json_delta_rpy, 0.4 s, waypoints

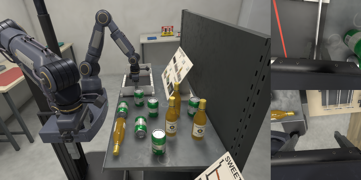R 232 -469 275, 0 0 -100, 0 -100 0, 110. L 371 223 65, 0 0 -100, 0 -100 0, 26. Base. Camera 439 -827 652, -6 86 -50, 100 3 -7

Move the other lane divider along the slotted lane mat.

{"right": {"position": {"x": -0.2, "y": -0.2, "z": -0.1}}, "left": {"position": {"x": 0.1, "y": 0.0, "z": -3.0}, "rotation": {"roll": 0.0, "pitch": -0.1, "yaw": 0.0}, "grip": 0.00}, "base": {"forward": 0.1, "left": -0.1, "turn_left": 0.0}}
